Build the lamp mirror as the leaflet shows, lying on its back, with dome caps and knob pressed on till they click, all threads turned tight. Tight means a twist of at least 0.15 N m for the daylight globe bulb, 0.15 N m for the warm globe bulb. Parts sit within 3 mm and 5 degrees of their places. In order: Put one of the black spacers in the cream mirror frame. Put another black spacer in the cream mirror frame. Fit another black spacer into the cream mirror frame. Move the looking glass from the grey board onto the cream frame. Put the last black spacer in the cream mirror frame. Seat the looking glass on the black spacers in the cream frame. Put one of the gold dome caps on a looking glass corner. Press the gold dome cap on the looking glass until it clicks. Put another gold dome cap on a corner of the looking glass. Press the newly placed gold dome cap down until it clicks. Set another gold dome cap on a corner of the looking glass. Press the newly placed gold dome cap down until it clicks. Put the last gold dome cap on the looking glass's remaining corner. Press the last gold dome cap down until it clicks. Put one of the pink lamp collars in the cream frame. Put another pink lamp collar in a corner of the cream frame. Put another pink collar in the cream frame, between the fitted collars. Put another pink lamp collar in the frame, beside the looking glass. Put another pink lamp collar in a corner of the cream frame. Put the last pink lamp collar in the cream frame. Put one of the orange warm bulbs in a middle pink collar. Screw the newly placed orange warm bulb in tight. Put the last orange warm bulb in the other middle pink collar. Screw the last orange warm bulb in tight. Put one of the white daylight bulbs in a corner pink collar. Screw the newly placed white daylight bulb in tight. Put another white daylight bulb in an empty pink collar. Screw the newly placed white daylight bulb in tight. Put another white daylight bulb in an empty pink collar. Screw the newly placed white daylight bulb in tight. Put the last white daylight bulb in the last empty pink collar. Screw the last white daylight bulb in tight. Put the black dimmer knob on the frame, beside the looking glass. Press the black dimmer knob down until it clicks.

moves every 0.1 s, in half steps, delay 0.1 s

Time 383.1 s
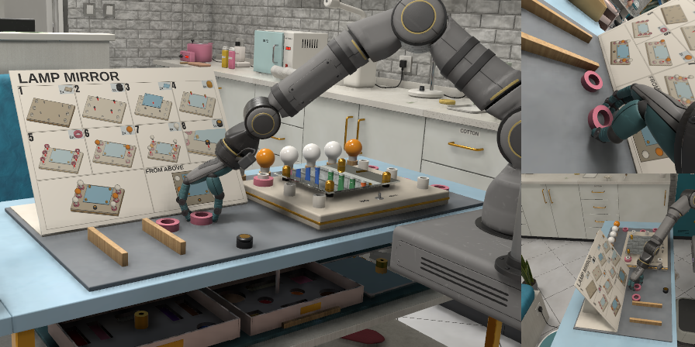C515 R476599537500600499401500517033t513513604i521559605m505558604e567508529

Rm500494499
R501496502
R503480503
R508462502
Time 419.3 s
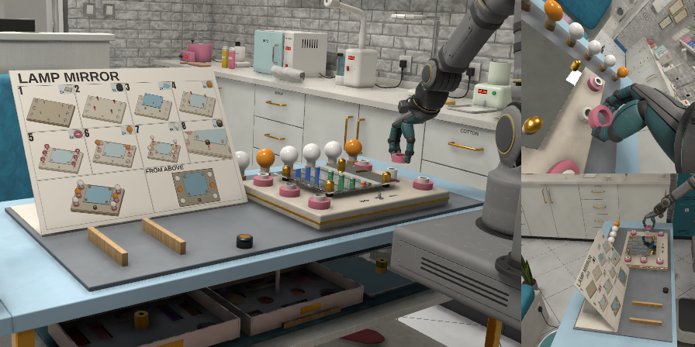C515 R580581602501600500468501595033t513515604i520561605m505560605e609486519

hold
R498506501
hold
hold
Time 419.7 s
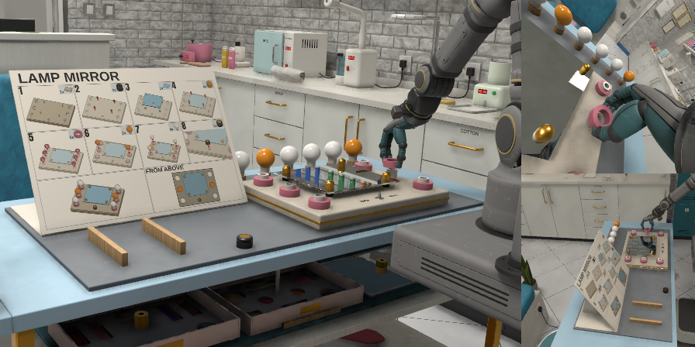C515 R577584602500600499466501594033t513515604i520561606m505561605e608486522

hold
R501502502
R503506505502500501500
R503510505
R503512505
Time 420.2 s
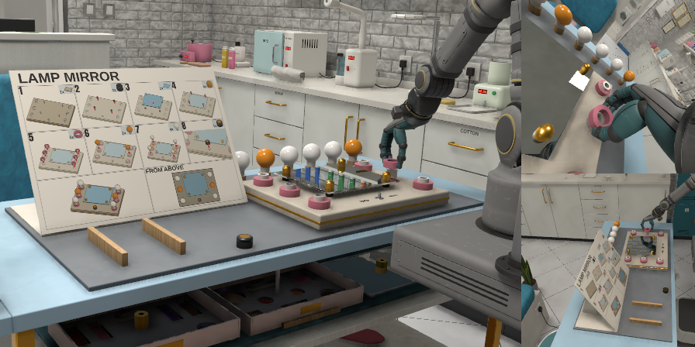C515 R577584602500600500466500594033t513515604i520561606m505561605e608487522

R501514502
R501514502t503520496
R499516502
R499516502
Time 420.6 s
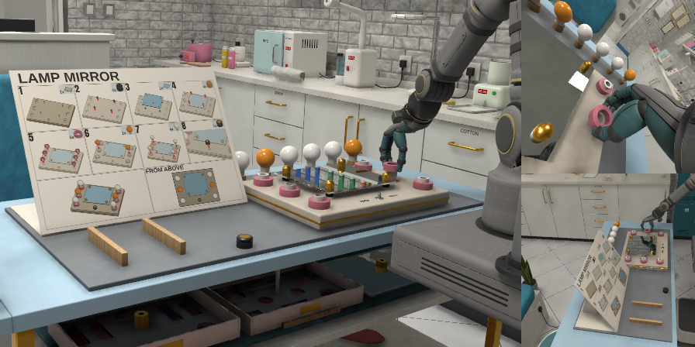C515 R578586602500600500465500594033t513515604i520561606m505561605e608487524

R500516500
R500516500
R500514500
R499514502
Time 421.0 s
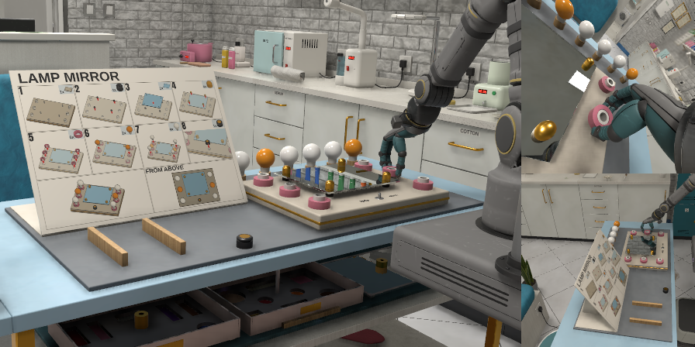C515 R577589602500600500466500594033t514515605i520561606m505560605e608488526

hold
R502506501
hold
hold
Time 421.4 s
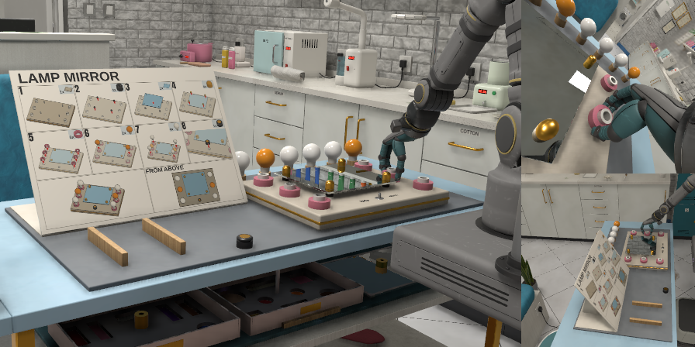C515 R577591602500600500466500594033t514515605i520561606m505560605e608488527

hold
R499498502t501515497i499492498m500493498
Rt500505499i500497499m500498499
R499496502t500499500i500501500m500501500
Rt500499500i500501500m500501500
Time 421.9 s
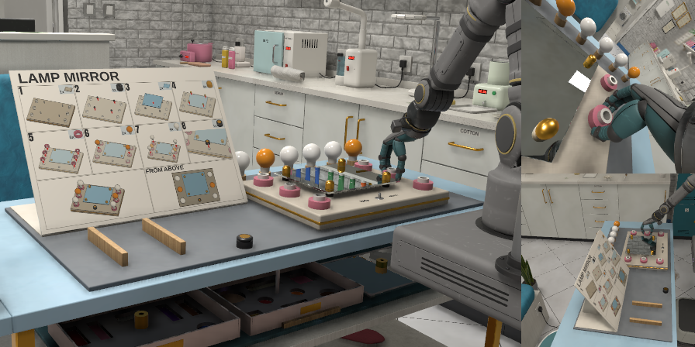C515 R578591602500600500466500594035t513514604i521561605m505561605e608488527

R500494500t500499500i500502500m500502500
R500492500t500498500i500503500m500502500
R500478500t500495500i500507500m500506500
R499462504t500491500i500511500m500511500
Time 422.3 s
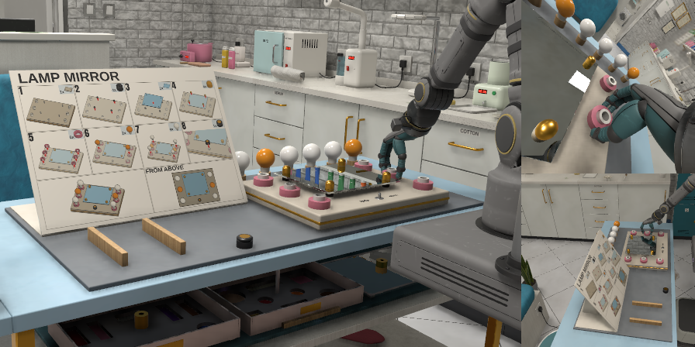C515 R577590602500600500466500594040t513512605i521564605m505564605e608488526

R497438518t500489500i499513500m500514500
R491422539
R481424578500504500500t499496500
R472438615500506500500
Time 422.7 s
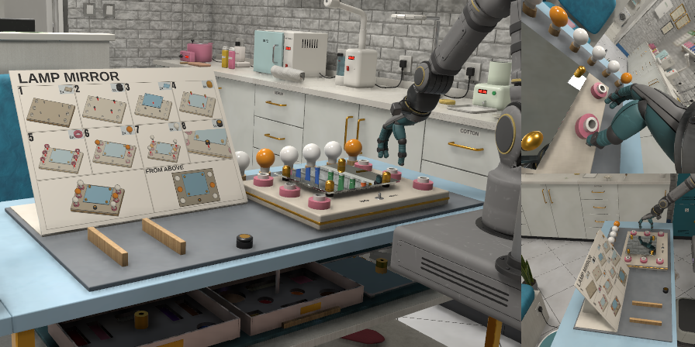C515 R577581605500600500466500594064t513501605i520577606m505577605e609487523

R466462644
R463480662500506500500
R461492668500508500500
R461500668502508501500
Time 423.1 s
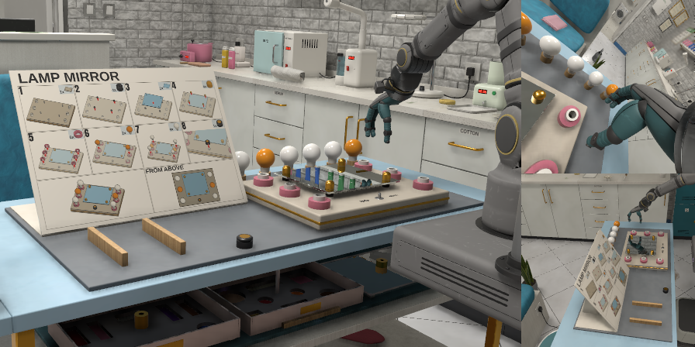C515 R571574627500600499469501595065t513501605i520578605m505578605e605491534

R464506658502508501500
R468512643
R473520611502506501500
R481524578
